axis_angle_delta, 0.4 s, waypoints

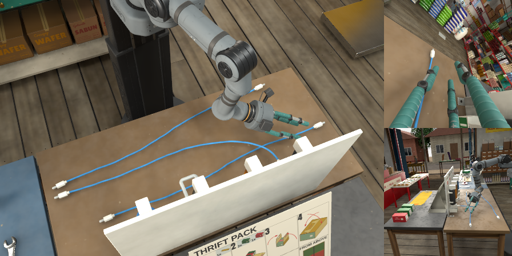R 639 263 89, 52 76 -40, 20 34 92, 50. Base. Camera 987 -415 1201, -42 28 -86, 53 85 1

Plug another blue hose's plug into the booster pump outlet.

position: -0.5 4.4 -2.8; rotation: -0.06 0.04 1.00 25.7
base: 0.0 0.0 0.0
